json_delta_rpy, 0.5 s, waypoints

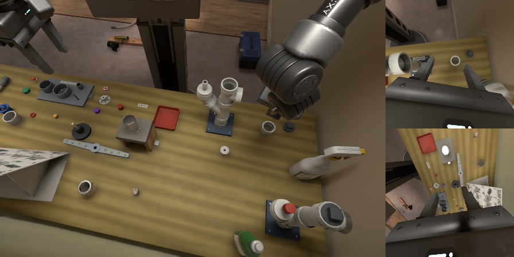R 420 -141 403, 0 0 -100, 98 -18 0, 55. L 402 410 213, -48 20 -85, 48 88 -7, 72. Base. Camera 746 179 723, -45 -2 -89, -4 100 -1

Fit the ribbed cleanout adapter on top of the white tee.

{"right": {"position": {"x": -0.3, "y": 0.4, "z": -0.2}}, "left": {"position": {"x": -6.8, "y": 32.7, "z": -142.3}, "rotation": {"roll": -2.2, "pitch": -11.8, "yaw": -12.6}}}
